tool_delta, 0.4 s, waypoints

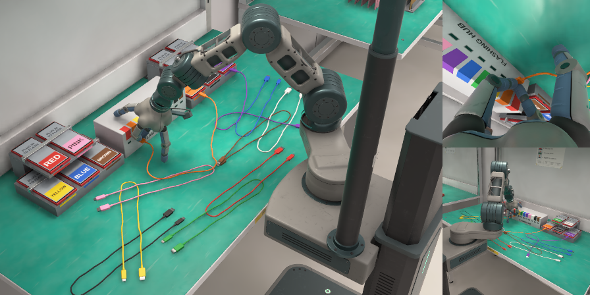R -242 1132 1402, -42 88 23, -55 -4 -83, 0, tips 0 -9 156, 97 0 155, 0 7 156, -98 0 156. Base. Camera 1201, 0 64 77, 100 0 0

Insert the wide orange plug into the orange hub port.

R498500502500500500500t500519488i500500500m500471478r501500500 B500500500
